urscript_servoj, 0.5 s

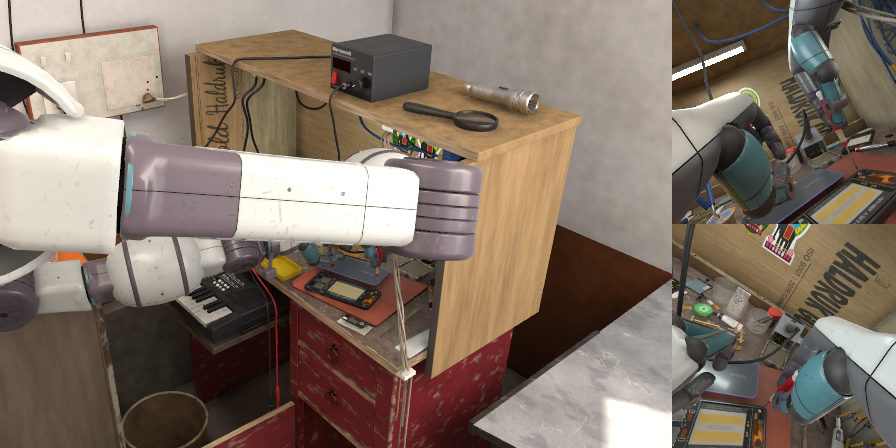R joints 95 26 -106 89 36 -55 86, 800 1 862, 6 5 -100, 100 3 6, 0, tips 22 44 153, 25 70 155, 9 56 79. L joints 25 15 -20 92 -18 -12 42, 793 99 830, 71 -25 -65, -67 5 -75, 0, tips 24 -45 133, 27 -72 135, 9 -54 93. Torso joints 524. Base. Camera -74 -853 1592, 58 66 -47, 76 -65 3
servoj([1.6607, 0.4611, -1.8521, 1.5520, 0.6244, -0.9669, 1.5080]) # right
rq_move(255) # right
set_thumb([0.022, 0.044, 0.153]) # right
set_index([0.025, 0.070, 0.155]) # right
set_middle([0.009, 0.056, 0.079]) # right
servoj([0.4376, 0.2567, -0.3472, 1.6058, -0.3183, -0.2011, 0.7410]) # left
rq_move(255) # left
set_thumb([0.024, -0.045, 0.133]) # left
set_index([0.027, -0.072, 0.135]) # left
set_middle([0.009, -0.054, 0.093]) # left
set_torso([0.524])
set_base([0.000, 0.000, 0.0000])

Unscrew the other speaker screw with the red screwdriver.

servoj([1.5641, 0.2355, -1.7126, 1.3474, 0.6870, -1.6552, 2.1293]) # right
set_thumb([0.024, 0.057, 0.149]) # right
set_index([0.026, 0.056, 0.150]) # right
servoj([0.4366, 0.2551, -0.3466, 1.6062, -0.3200, -0.2005, 0.7401]) # left
set_index([0.027, -0.072, 0.136]) # left
set_middle([0.008, -0.054, 0.092]) # left
set_base([0.000, 0.000, -0.0001])
